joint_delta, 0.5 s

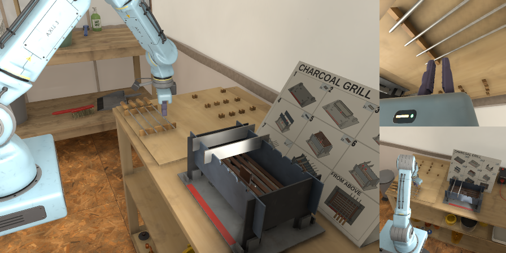R joints -9 39 11 105 -23 43 32, 544 147 70, 0 0 -100, 29 96 0, 15. Torso joints 425. Base. Camera 209 -739 510, 39 79 -47, 90 -44 1

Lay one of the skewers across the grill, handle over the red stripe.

R421511439468557517690500 B500500500
